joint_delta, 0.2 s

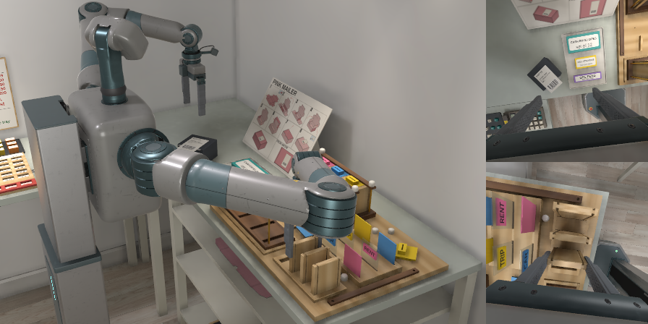R joints 94 60 -105 129 -96 79 -20, 459 -295 96, 0 0 -100, -100 0 0, 83. L joints -22 115 24 120 110 -79 37, 455 445 269, 0 0 -100, 0 -100 0, 128. Torso joints 699. Base. Camera -306 -1423 1040, 41 80 -45, 89 -46 -1

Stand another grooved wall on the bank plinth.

R532502508504535518497490 L502500501499502498499500 T498 B500500500
